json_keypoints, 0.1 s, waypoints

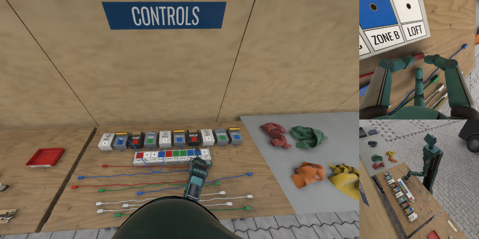R 382 -224 29, 12 -60 -79, -78 -55 30, 26, tips 0 -21 152, 19 11 152, -19 11 153. Base. Camera 109 -12 771, 69 -11 -72, -16 -99 0
{"arm": {"points": [367.3, -151.5, 123.5, 399.7, -210.8, 21.7, 363.6, -236.4, 35.7], "thumb": [0.0, -21.0, 152.2], "index": [18.9, 10.9, 152.4], "middle": [-18.8, 10.9, 152.8]}, "base": [0.0, 0.0, 0.000]}

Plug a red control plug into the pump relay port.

{"arm": {"points": [362.8, -182.0, 123.9, 395.0, -241.6, 22.1, 358.5, -267.3, 36.4], "thumb": [0.0, -21.5, 152.9], "index": [19.9, 11.6, 152.9], "middle": [-19.0, 11.4, 152.5]}, "base": [-0.3, 0.0, 0.000]}
